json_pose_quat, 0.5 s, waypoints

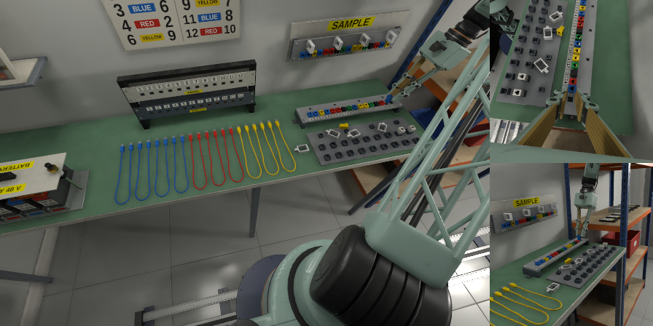R 665 -623 939, 0 39 -92, 100 0 0, 20. Base. Camera 48 195 1579, 53 -12 -84, -22 -98 0
{"arm": {"position": [0.665, -0.623, 0.939], "rotation": [0.140, -0.693, -0.694, -0.138], "gripper": 0.020}, "base": [0.000, 0.000, 0.000]}

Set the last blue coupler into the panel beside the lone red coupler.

{"arm": {"position": [0.665, -0.624, 0.922], "rotation": [0.139, -0.696, -0.691, -0.139], "gripper": 0.013}}
